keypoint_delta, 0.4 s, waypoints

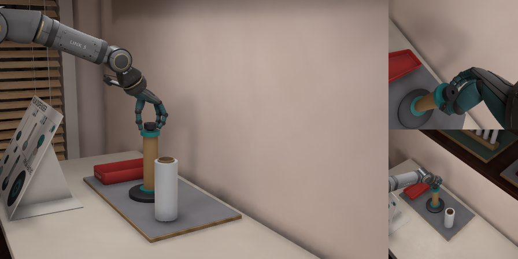R -124 259 1193, -1 100 -1, 80 2 60, 43, tips 13 11 104, 18 67 105, 3 67 105. Base. Camera 1241, 0 22 98, 100 -1 0

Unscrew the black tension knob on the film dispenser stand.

R500496498488501560518499446t500499500i500500500m500500500 B500500500
